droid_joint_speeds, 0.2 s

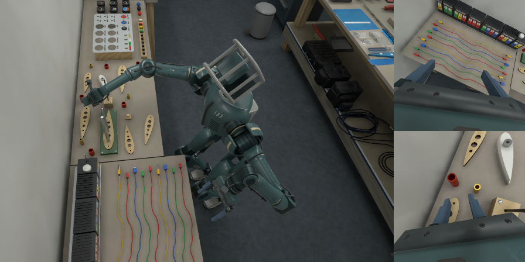R joints 98 29 -124 45 -103 74 96, 660 -452 67, 20 -59 -78, -96 -28 -3, 41. L joints 149 99 -100 122 -89 97 23, 361 439 304, 67 0 -74, 0 -100 0, 110. Torso joints 294. Base. Camera 670 735 1357, -32 -49 -81, -90 42 11

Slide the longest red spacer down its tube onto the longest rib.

[-0.08, 0.17, -0.03, 0.15, -0.75, -0.37, 0.00, 0.63, 0.00, 0.01, 0.00, 0.01, 0.00, 0.00, 0.00, 0.00, 0.003, 0.000, 0.000, 0.00]
